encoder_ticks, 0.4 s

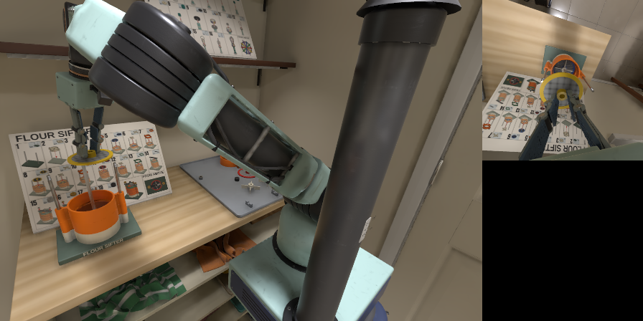R joints -87 54 -96 86 62 83 -32, 494 329 277, 24 13 -96, -48 88 0, 21. Torso joints 345. Base. Camera -167 374 499, 70 -59 -40, -63 -78 6
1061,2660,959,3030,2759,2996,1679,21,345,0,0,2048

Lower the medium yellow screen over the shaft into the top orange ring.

1058,2669,970,3008,2768,2997,1706,0,345,0,0,2048
